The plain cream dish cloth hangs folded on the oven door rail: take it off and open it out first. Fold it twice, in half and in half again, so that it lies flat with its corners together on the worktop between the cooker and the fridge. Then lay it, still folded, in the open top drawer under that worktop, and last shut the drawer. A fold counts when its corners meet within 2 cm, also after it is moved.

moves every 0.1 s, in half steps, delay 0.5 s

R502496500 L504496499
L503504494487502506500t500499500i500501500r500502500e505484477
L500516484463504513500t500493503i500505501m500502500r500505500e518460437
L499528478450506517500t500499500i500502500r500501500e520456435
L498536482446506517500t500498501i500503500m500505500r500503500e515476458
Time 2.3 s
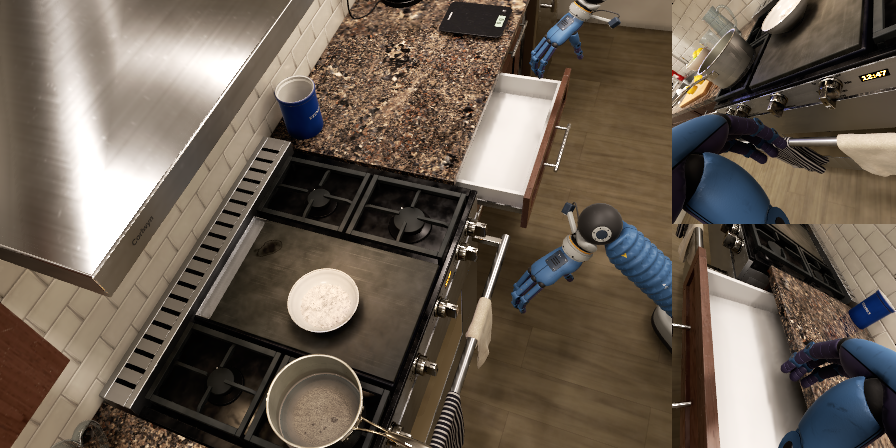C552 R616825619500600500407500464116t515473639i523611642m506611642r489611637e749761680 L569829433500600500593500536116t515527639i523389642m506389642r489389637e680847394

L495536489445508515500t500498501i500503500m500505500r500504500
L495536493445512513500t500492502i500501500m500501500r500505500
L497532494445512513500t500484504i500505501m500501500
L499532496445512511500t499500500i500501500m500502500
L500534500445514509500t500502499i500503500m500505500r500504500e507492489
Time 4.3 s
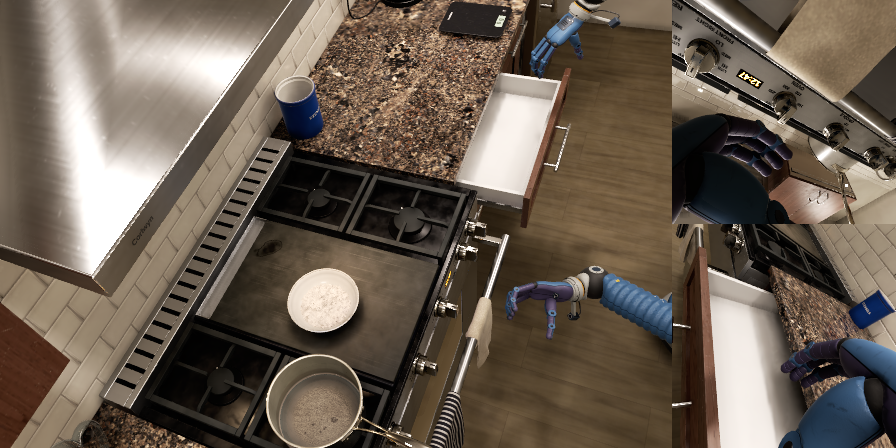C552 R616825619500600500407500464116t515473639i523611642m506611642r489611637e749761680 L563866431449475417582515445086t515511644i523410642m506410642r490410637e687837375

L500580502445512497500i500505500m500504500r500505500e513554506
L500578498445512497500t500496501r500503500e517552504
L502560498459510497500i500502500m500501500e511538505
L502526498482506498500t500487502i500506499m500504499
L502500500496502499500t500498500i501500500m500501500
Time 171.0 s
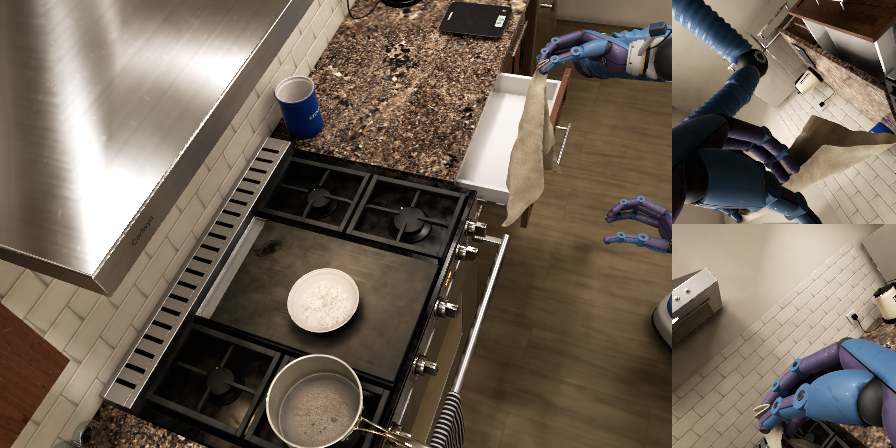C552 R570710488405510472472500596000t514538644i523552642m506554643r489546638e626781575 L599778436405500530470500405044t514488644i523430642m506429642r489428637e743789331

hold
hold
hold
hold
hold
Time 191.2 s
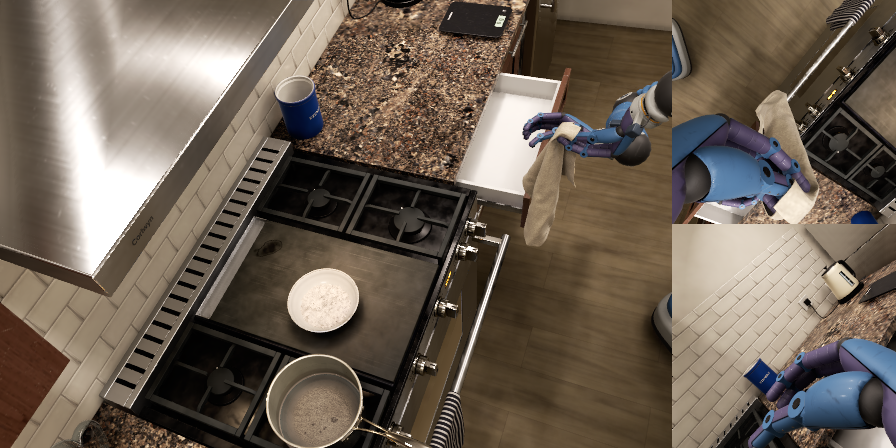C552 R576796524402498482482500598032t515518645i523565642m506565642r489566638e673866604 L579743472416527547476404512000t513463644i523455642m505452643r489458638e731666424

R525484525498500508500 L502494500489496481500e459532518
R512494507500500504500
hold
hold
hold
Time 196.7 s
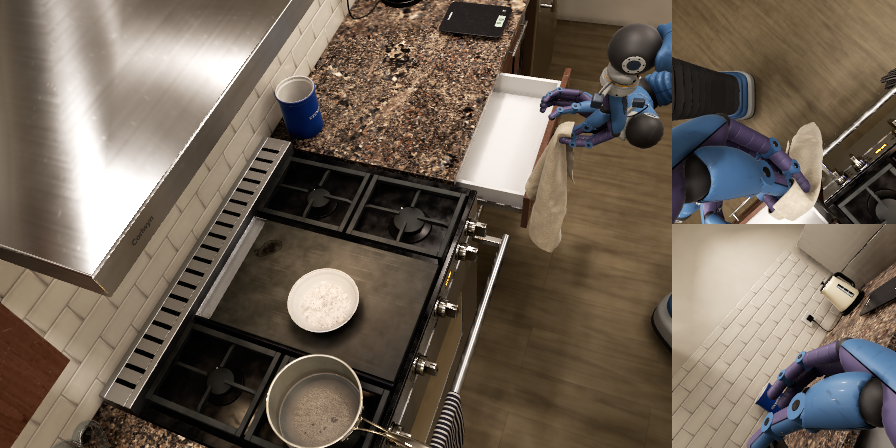C552 R590790539404480482481500598037t515515644i523568642m506568642r489568638e684866619 L579742472433568530438427527000t512464644i523455642m505453643r489458638e718674433

R518492461500502506500 L503488510502464496500e477518513
R518494461500500506500 L503490510502464496500e475520513
R518492461498500506500 L501488510500464496500e473524511
R520494461498502506500 L501490510500464496500e471526512
R518492461500502506500 L500488508502466496500e471526514
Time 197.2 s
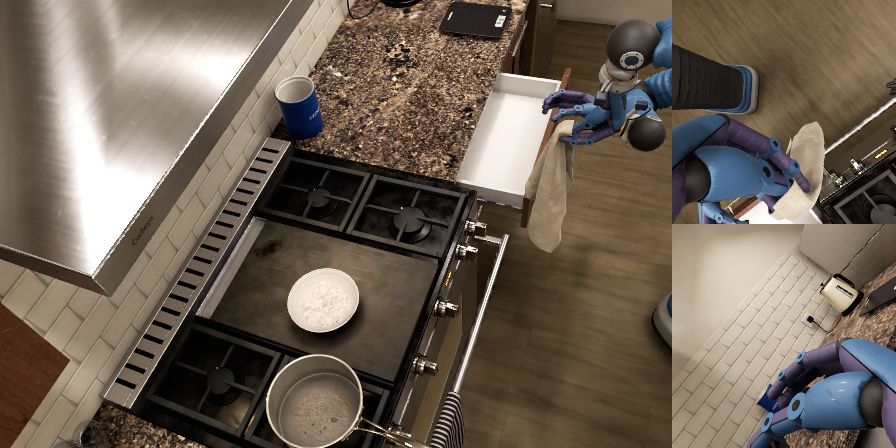C552 R591790537404479482482500598037t515515644i523568642m506568642r489568638e683868615 L579742473432569524435428522000t512464644i523455642m505453643r489458638e717675433

R518492459500500506500e509528447 L500490508502466496500e471528514
R520492461498500506500e523542433 L501490510502464496500e467532516
R520494461498500506500e517532443 L501488510502464498500e467534516
R520492463500502506500e502514460 L498490508502464498500e465536516
R518492463500502506500e496506466 L499490510502464496500e463538518
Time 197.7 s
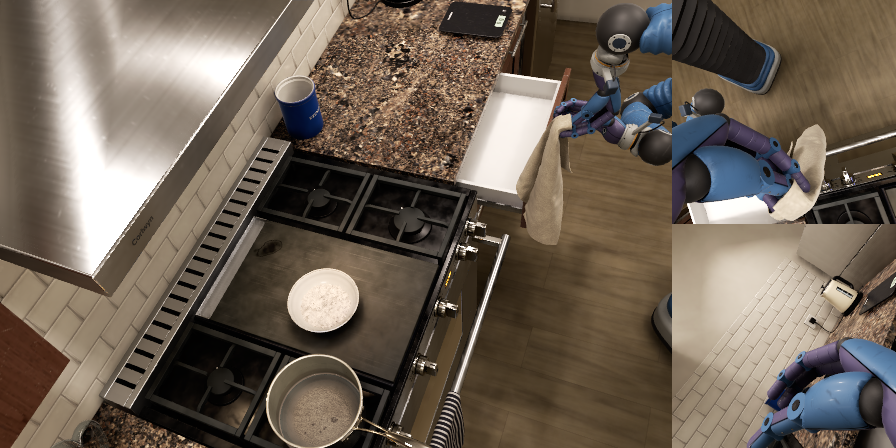C552 R596788527405474484483500599037t515515644i523568642m506568642r489568638e680871605 L579740475430572501428430498000t513463644i523455642m505453643r489458638e712678436

R518494461498500506500e496504468 L499488510500466496500e461540520
R518494461498500506500e496504468 L499490510500466496500e463542520
R518492461500502506500e496504466 L498490508502464496500e463544522
R518490461500502506500e496502466 L498490506502464496500e461546524
R520492461e496502468 L498490508502464496500e461548526
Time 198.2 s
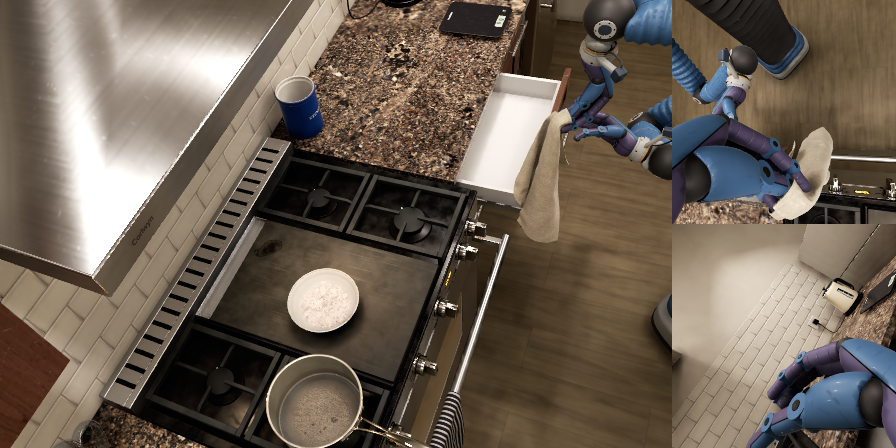C552 R600787516406469485484500599037t515515644i523568642m506568642r489568638e682878591 L578738476436574480431433473000t513463644i523455642m505452643r489458638e706684439

R520494461498500504500e496502470 L496490508500464498500e461552530
R518494463498500506500 L498490508500468498500e464552532
R511494477 L500492504500480498500e477540523
Le487522515
hold
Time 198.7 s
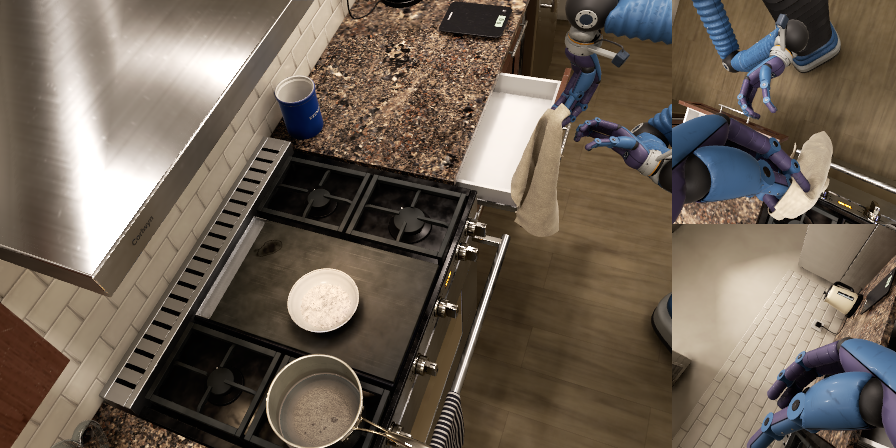C552 R605786505408464487486500599037t515515644i523568642m506568642r489568638e681879581 L577737478451577459442437449000t513463644i523455642m505452643r489458638e698693443

hold
L506498498
hold
R502498498
hold
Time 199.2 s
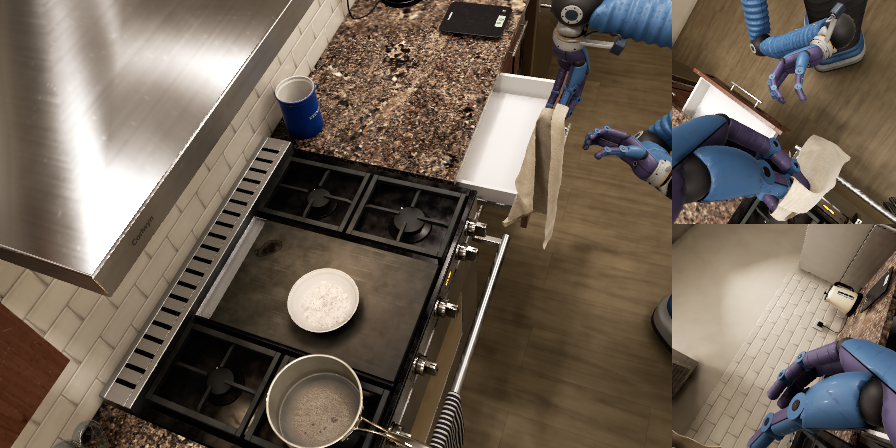C552 R607785498409461488486500599037t515515644i523568642m506568642r489568638e680879575 L576735479463578450453438437000t513463644i523455642m505452643r489458638e693700447

hold
hold
hold
hold
hold
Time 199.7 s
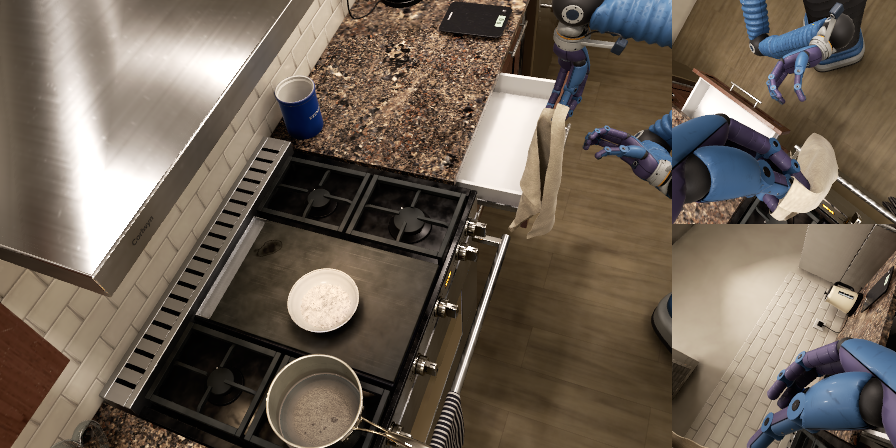C552 R608785498409461487486500599037t515515644i523568642m506568642r489568638e680879575 L577735479463578450453438437000t513463644i523455642m505452643r489458638e693700447

hold
hold
hold
hold
hold
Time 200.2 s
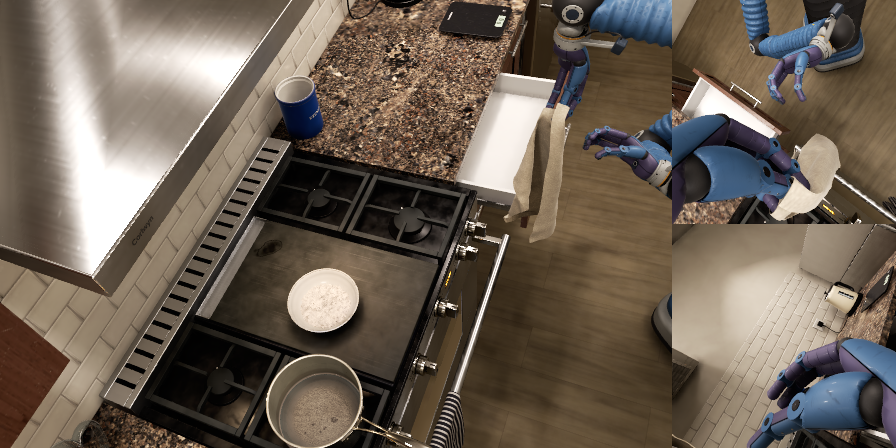C552 R608785498409461487486500599037t515515644i523568642m506568642r489568638e680879575 L577735479463578450453438437000t513463644i523455642m505452643r489458638e693700447

hold
hold
hold
hold
hold
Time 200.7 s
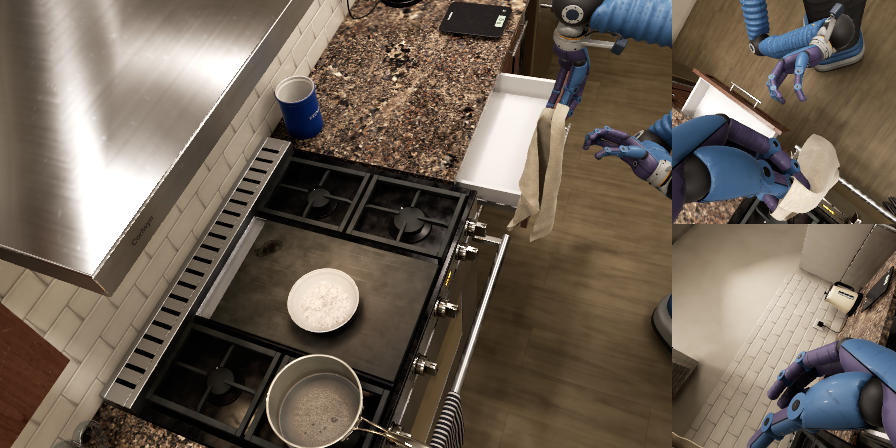C552 R608785498409461487486500599037t515515644i523568642m506568642r489568638e680879575 L577735479463578450453438437000t513463644i523455642m505452643r489458638e693700447

hold
hold
hold
hold
hold
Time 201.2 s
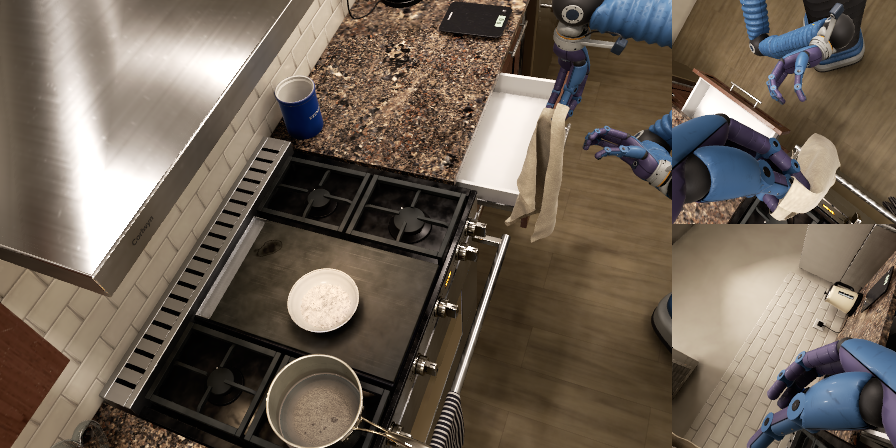C552 R608785498409461487486500599037t515515644i523568642m506568642r489568638e680879575 L577735479463578450453438437000t513463644i523455642m505452643r489458638e693700447

hold
hold
hold
hold
hold
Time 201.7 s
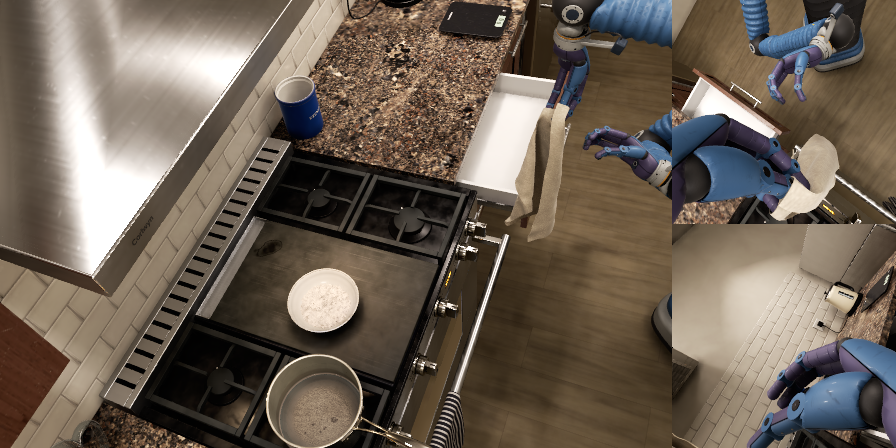C552 R608785498409461487486500599037t515515644i523568642m506568642r489568638e680879575 L577735479463578450453438437000t513463644i523455642m505452643r489458638e693700447

hold
hold
hold
hold
hold
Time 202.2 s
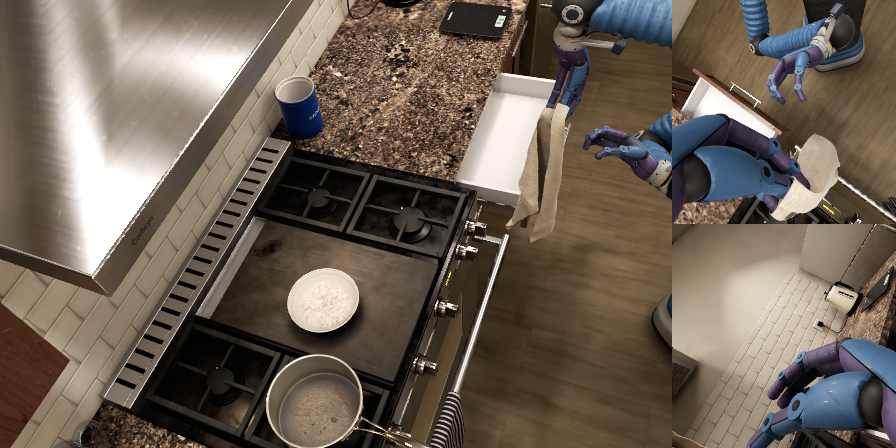C552 R608785498409461487486500599037t515515644i523568642m506568642r489568638e680879575 L577735479463578450453438437000t513463644i523455642m505452643r489458638e693700447

R477488489500506504500r500498500
R451478480500510506500t500505500i500497499m500498499r500495500
R439474477500512506500t500501500i500498500m500499500r500498500e462476460
R441474479500512506500t500504500i500496500m500495500r500497500e462472464
R449476485500508504500t500505501i500498500m500499500e469476472
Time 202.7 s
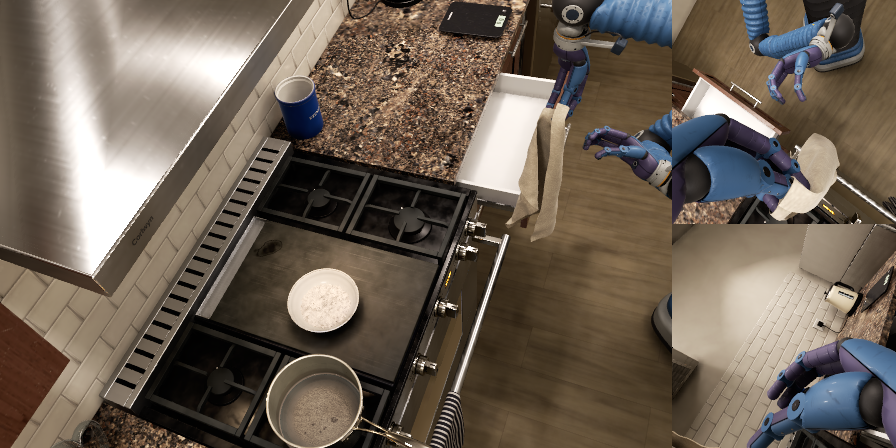C552 R608785498409461487486500599037t515515644i523568642m506568642r489568638e680879575 L577735479463578450453438437000t513463644i523455642m505452643r489458638e693700447

R459480488t501514501i499494498m500497499e477480481
R466486492500500500500t500500499i500499500m500499500e483486489
R468486494t500504500i500497500m500498500e484486491
R470488494500500500500t500494499i501502501m500499501e486486491
R470488496e486488491
